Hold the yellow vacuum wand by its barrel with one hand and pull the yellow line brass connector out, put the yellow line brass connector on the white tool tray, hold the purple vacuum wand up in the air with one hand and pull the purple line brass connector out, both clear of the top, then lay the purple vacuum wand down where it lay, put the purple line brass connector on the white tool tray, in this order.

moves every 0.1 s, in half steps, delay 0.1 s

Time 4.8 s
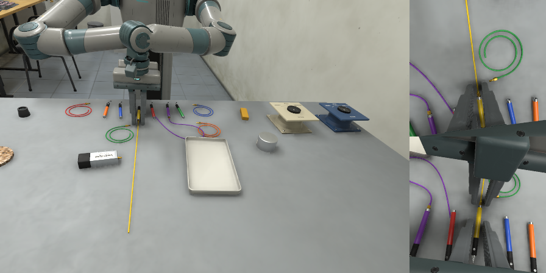C534 R454601429511583445402500480019e364559459 L457603414500600500402500480016e517540475

hold
L500498502
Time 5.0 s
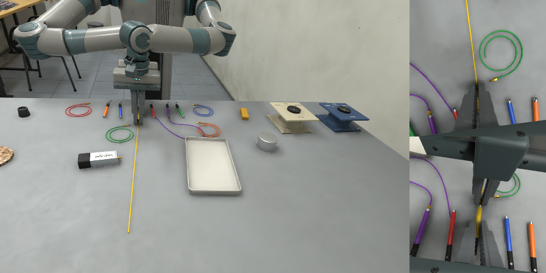C534 R454601429511583445402500481008e364559459 L457603414500600500402500480005e517540475

hold
L502498500
L502498494
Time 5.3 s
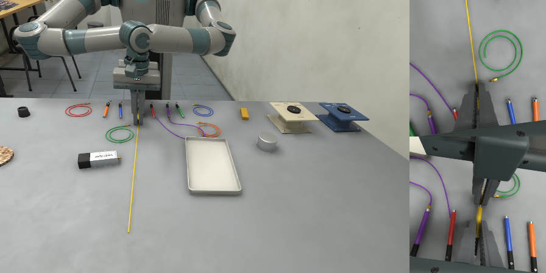C534 R454601429511583445402500481008e364559459 L457603414500600500402500480005e517540475

L505498488
L507498480
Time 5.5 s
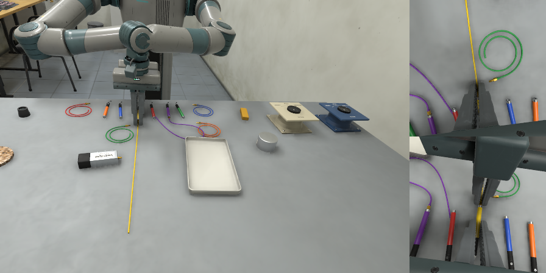C534 R454601428511583445402500481008e364559459 L457603414500600500402500480005e517540475

L509496476
L509492474
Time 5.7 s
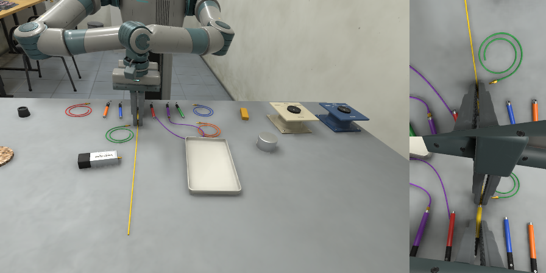C534 R454601428511583445402500481008e364559459 L457603413499600501402500480005e515540475

L507484478
L503472484
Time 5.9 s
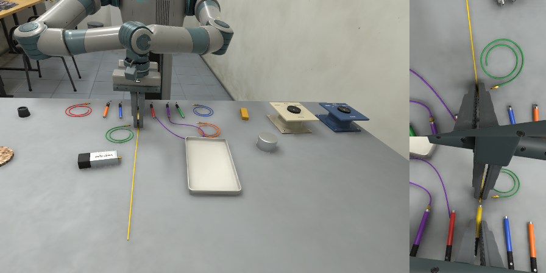C534 R454601428511583445402500481008e364559459 L458602410500600500402500480005e514539475

L503464488
L502470494
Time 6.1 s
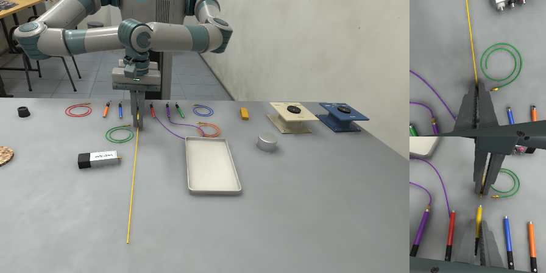C534 R454601428511583445402500481008e364559459 L459599408500600500402500480005e513536474

L502482498
hold
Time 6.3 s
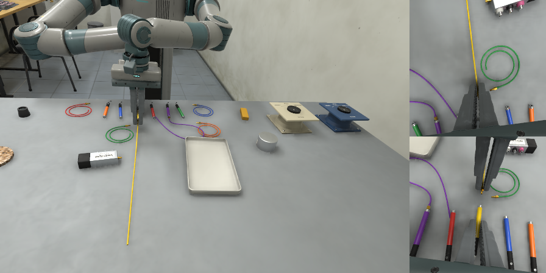C534 R454601429511583445402500481008e364559459 L459597408500600500402500480005e513535474

hold
hold
R502500502500498500510 L502480500
